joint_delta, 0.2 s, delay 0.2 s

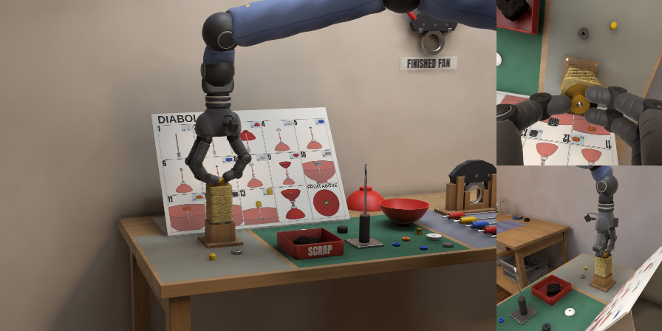R joints 105 7 -118 64 -72 24 83, 949 1 150, 0 -1 -100, 42 91 0, 16, tips 0 -21 158, 15 17 160, -15 18 160. Torso joints 672. Camera -181 1271 487, 62 -76 -17, -77 -63 -1

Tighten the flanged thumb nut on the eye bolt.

R494499509495491489761485t500512494i500489494m500487493 T501
